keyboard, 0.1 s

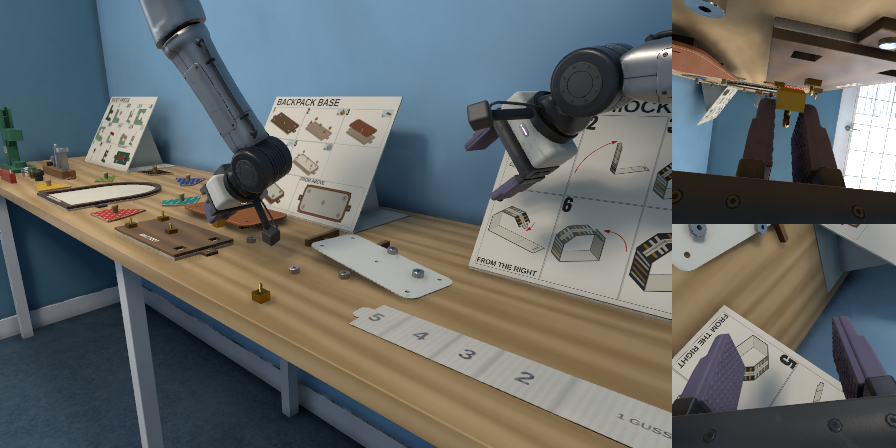R 216 101 636, -39 64 66, -33 -76 55, 70. L -222 208 827, -60 58 56, -68 0 -73, 17. Base. Camera 275, 0 27 96, 100 1 0

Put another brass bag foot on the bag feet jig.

L> a1 x8
